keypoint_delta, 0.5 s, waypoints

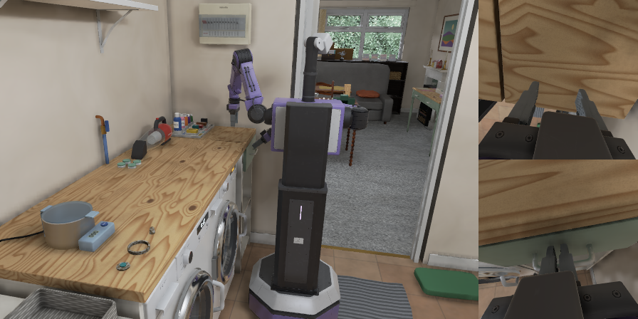R 110 666 2167, -75 64 16, 21 0 98, 9. L -24 515 2152, 0 100 1, 21 -1 98, 62. Base. Camera 1509, 0 33 94, 100 -1 0

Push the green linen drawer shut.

R490500503498500495500500504 L500500500 B500500500
